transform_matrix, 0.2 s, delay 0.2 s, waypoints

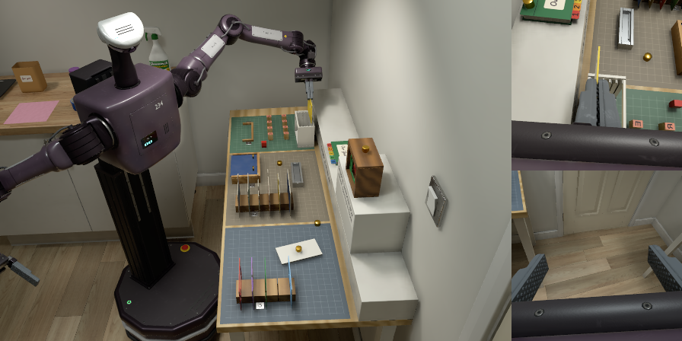R 288 -618 1080, 87 15 -46, 30 -92 25, 110. L 355 646 1007, 44 -60 -67, -81 -59 0, 1. Base. Camera 1110 -780 1879, -47 63 -61, 82 56 -5
right matrix: 0.390 0.297 0.872 0.288 0.356 -0.921 0.154 -0.618 0.849 0.251 -0.465 1.080; gripper: 0.110
left matrix: 0.390 -0.809 0.439 0.355 -0.539 -0.588 -0.603 0.646 0.746 -0.001 -0.666 1.007; gripper: 0.001
base: 0.000 0.000 0.000

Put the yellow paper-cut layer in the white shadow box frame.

right matrix: 0.389 0.297 0.872 0.289 0.356 -0.922 0.154 -0.618 0.850 0.251 -0.464 1.080
left matrix: 0.386 -0.815 0.433 0.357 -0.543 -0.580 -0.607 0.646 0.746 0.000 -0.666 0.952; gripper: 0.000
